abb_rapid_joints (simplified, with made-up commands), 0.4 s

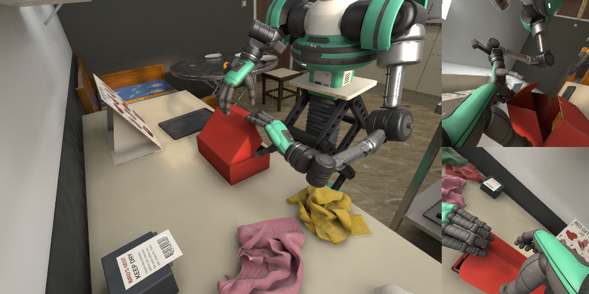R joints 53 13 -51 114 19 -113 60, 453 9 1011, -4 0 -100, 100 -5 -4, 83, tips 15 -2 124, 21 96 125, 4 96 126, -12 97 121, -27 96 107. L joints 18 19 -3 81 118 -87 -108, 465 102 944, 27 -87 -42, 29 48 -83, 93, tips 15 7 124, 21 -101 126, 4 -101 125, -13 -101 122, -28 -100 105. Torso joints 287. Base. Camera 857 562 1298, -42 -73 -54, -84 54 -8
T_ROB_R: MoveAbsJ [53.5,12.6,-51.3,113.5,19.4,-112.9,59.5], v10, fine, tool0;
T_ROB_R: g_MoveTo 83.4;
T_ROB_R: Set_thumb [15.0,-2.2,124.3];
T_ROB_R: Set_index [21.0,96.2,125.4];
T_ROB_R: Set_middle [4.3,96.1,125.6];
T_ROB_R: Set_ring [-12.2,97.0,121.4];
T_ROB_R: Set_little [-27.3,95.7,106.7];
T_ROB_L: MoveAbsJ [18.5,18.6,-2.8,81.4,118.0,-87.0,-108.2], v10, fine, tool0;
T_ROB_L: g_MoveTo 93.5;
T_ROB_L: Set_thumb [15.1,7.4,124.0];
T_ROB_L: Set_index [21.4,-101.2,125.7];
T_ROB_L: Set_middle [3.5,-101.0,125.1];
T_ROB_L: Set_ring [-12.9,-100.9,122.0];
T_ROB_L: Set_little [-28.3,-100.2,104.6];
Set_torso [287.0];
Set_base [0.0,0.0,0.0];

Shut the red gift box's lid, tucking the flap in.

T_ROB_R: MoveAbsJ [49.2,14.6,-54.0,113.3,16.2,-107.8,60.6], v150, fine, tool0;
T_ROB_R: g_MoveTo 83.9;
T_ROB_R: Set_thumb [15.0,-2.8,124.5];
T_ROB_R: Set_middle [4.3,96.3,125.6];
T_ROB_R: Set_ring [-12.2,96.7,121.4];
T_ROB_R: Set_little [-27.8,97.9,106.2];
T_ROB_L: MoveAbsJ [18.7,18.8,-2.8,81.3,117.8,-87.1,-108.1], v10, fine, tool0;
T_ROB_L: g_MoveTo 93.2;
T_ROB_L: Set_thumb [15.1,9.4,124.0];
T_ROB_L: Set_index [21.3,-97.0,126.8];
T_ROB_L: Set_middle [3.5,-103.0,125.1];
T_ROB_L: Set_ring [-12.9,-103.9,122.0];
T_ROB_L: Set_little [-28.3,-102.2,103.6];
